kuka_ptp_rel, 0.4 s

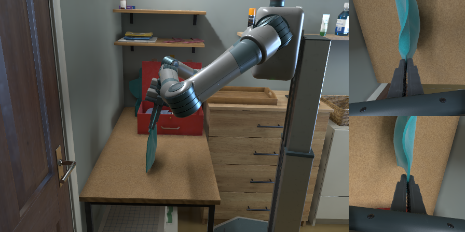R joints 43 11 -56 102 31 -104 -40, 595 2 1025, 27 6 -96, 94 20 28, 3. L joints 53 41 -73 119 46 -94 -7, 552 202 1025, 27 6 -96, -94 -20 -27, 4. Torso joints 944. Base. Camera 167 1453 1548, 21 -92 -34, -97 -23 2

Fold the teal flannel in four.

R: PTP_REL {A1 -4.01, A2 1.70, A3 -1.60, A4 1.36, A5 -0.70, A6 1.08, A7 0.76}
R: GRIP(3.2)
L: PTP_REL {A1 -3.52, A2 0.15, A3 -2.66, A4 0.38, A5 -1.90, A6 2.23, A7 1.92}
L: GRIP(0.0)
